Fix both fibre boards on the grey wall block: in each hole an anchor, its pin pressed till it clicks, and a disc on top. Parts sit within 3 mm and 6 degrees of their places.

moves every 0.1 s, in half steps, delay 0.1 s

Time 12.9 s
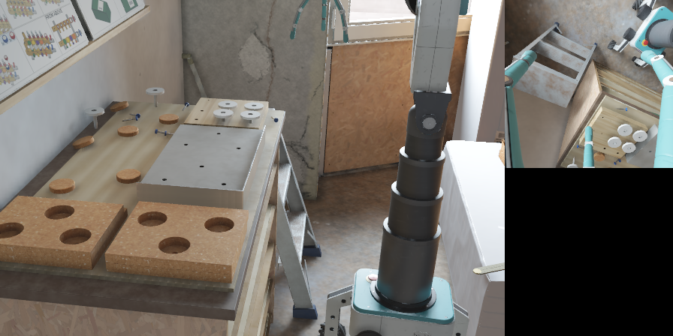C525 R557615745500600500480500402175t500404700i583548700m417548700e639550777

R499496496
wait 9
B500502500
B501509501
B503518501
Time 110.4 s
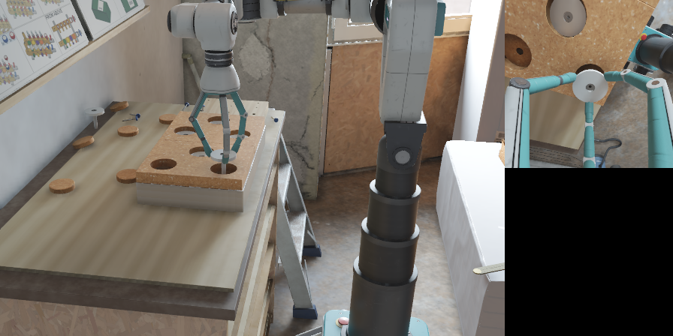C525 R485643566503600496595496470050t500472699i528517699m472517699e497574657

R500528498t500502499i496498499m504498499
R500512498t500499500i501500500m499500500
Rt500499500i501501500m499500500
Rt500498500i501501500m499501500
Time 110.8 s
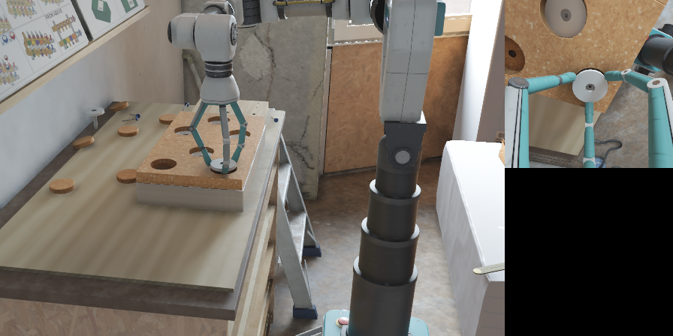C525 R485648566503600496595496470053t500470699i529518699m470518700e497577657

Rt500498500i502501500m498501500
Rt500493500i505502500m495503500
Rt500493500m496502500
Ri502501500m499500500
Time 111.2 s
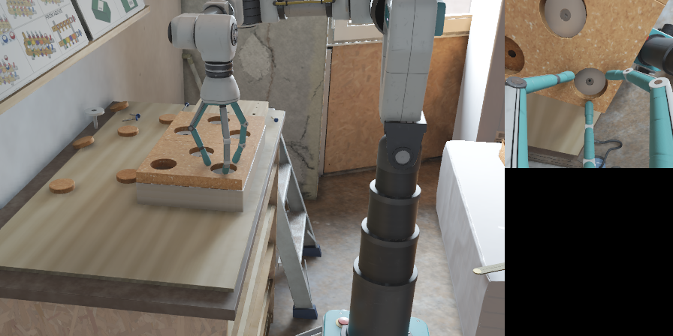C525 R485648566503600496595496470061t500465699i532519699m467520700e497577657

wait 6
R502500498
hold
hold
R492478510500500502500
R477462528499500504500t500497500i503501500m497502500
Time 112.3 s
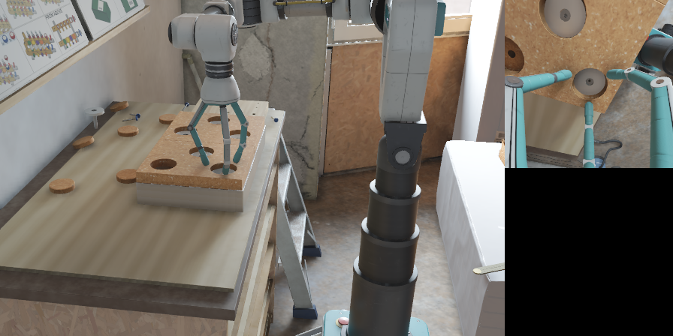C525 R485648566503600496595496470064t500462699i533520699m467519700e497577657

R452462561499498506500t500495500i504502500m495503500
R432478587496496507500
R417492605496494509500m498501500
R412494610496494509500
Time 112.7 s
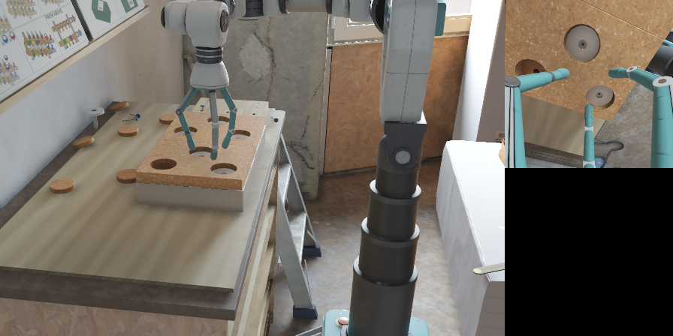C525 R478643575500600495596499471072t500458699i537521699m463522700e500574665

R412496612498494510500
R412496610497494512500
R412496610497494512500
R412496610497494512500
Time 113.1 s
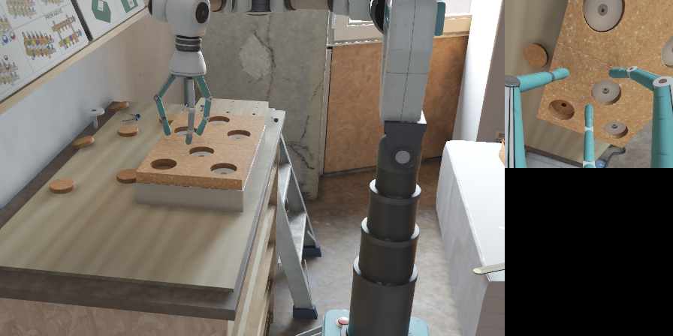C525 R462642595494600492597503474073t500457699i537522699m463522700e506574680

R412496610497492514500
R414498610496490518500
R416500612494488525500
R418502613493484531500
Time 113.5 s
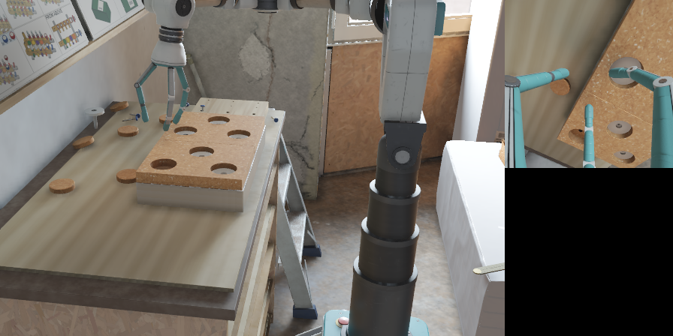C525 R444642618486598489597512480073t500457699i537522699m463522700e513574690

R418506613491480541500
R418508613492476547500
R420512613492474556500
R420514613493472560500
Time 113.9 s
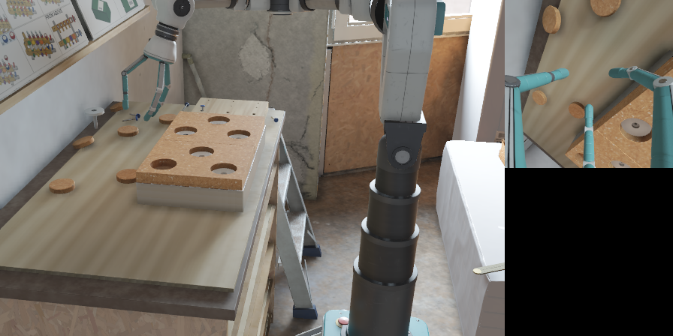C525 R429643635468593481595531489073t500457699i537522699m462522700e524578702

R422516612494472562500
R420516611496474565500
R423516606498478563500
R424516602501482562500
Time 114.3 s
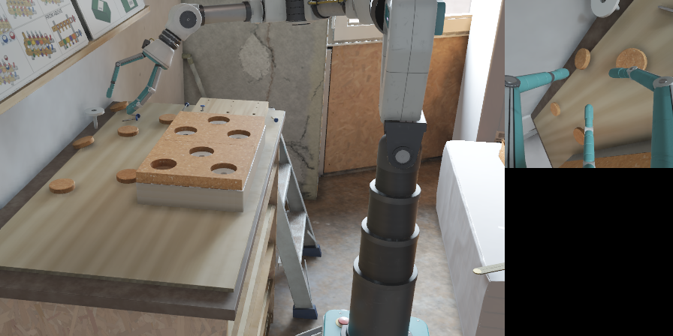C525 R411645657438572469575566504073t500457699i537522699m462522700e538587711

R427514597503484560500
R430514593504488558500
R434518584504490554500
R443528563503494544500
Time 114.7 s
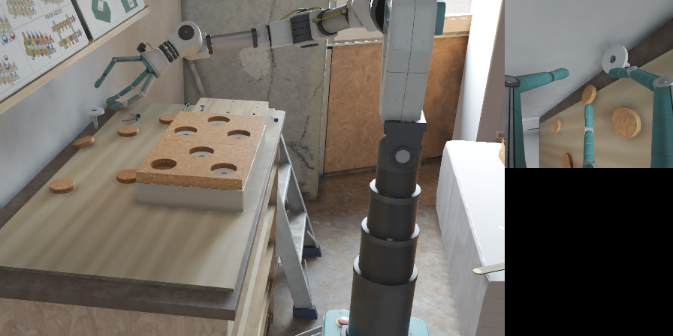C525 R397646675421548463548587511073t500457699i537522699m462522700e544603709

R455534537503496531500
R473524512
hold
hold
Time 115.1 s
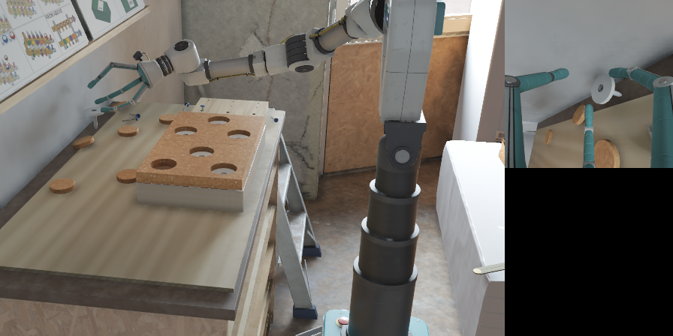C525 R389651682415535461532594514073t500457699i537522699m462522700e540618698

hold
hold
hold
hold
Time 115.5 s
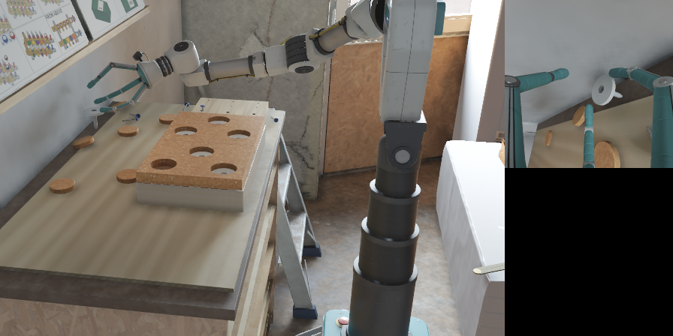C525 R389650682414534461531594514073t500457699i537522699m462522700e540618697

R503494495
hold
R503494495
hold
hold
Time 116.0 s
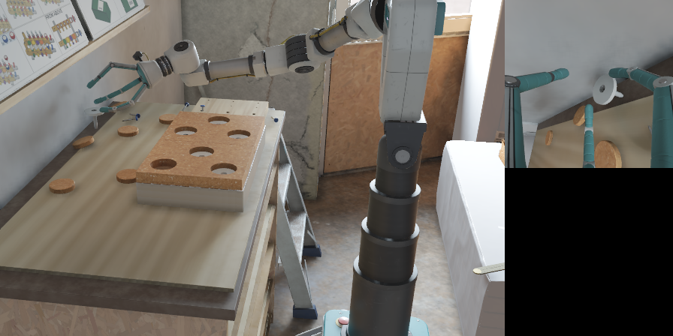C525 R389650682414534461531594514073t500457699i537522699m462522700e540618697

hold
R495506495
R490516492
R484524488
R484522490
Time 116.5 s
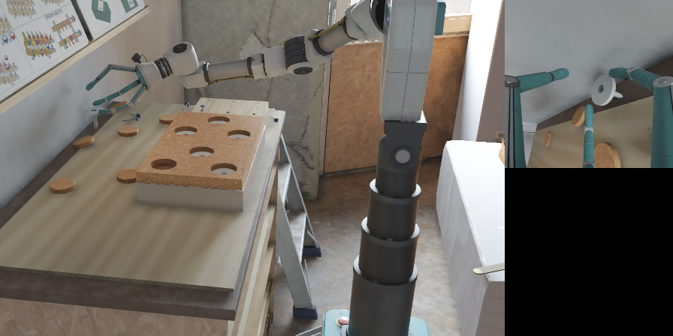C525 R388652681415534461531594514073t500457699i537522699m462522700e539619696

R489514494
R497504495
hold
Rt500502500i498499500m502499500
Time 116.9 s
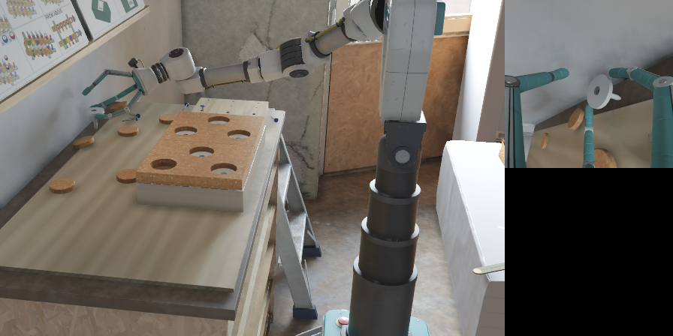C525 R386655680414534461531594514073t500457699i537522699m462522700e536620692

Rt500505500i496497500m504497500
Rm504497500
Rt500505500i496497500m504497500
Rt500504500i496498500m505498500
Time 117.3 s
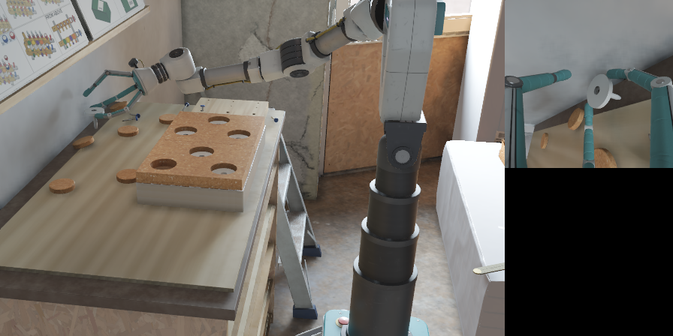C525 R386655680414534461531594514065t500462699i534519699m466519700e536620692

Rt500501500i497499500m503499500
Rt500504500i493497499m507496499
hold
Rt500505499i492496498m508496498
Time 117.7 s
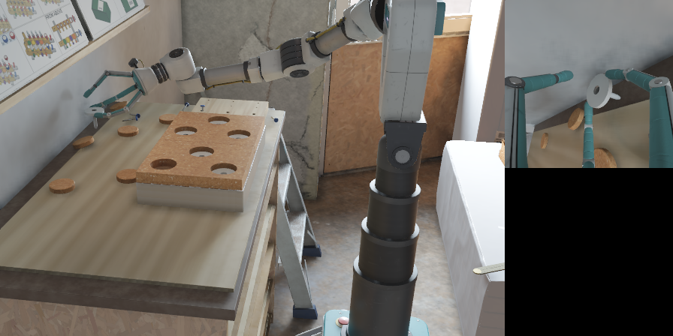C525 R386655680414534461531594514058t500466699i532518699m468517700e536620692

hold
Rt500498500i497500500m503501500
Rt500497501m503502500
Ri496502501
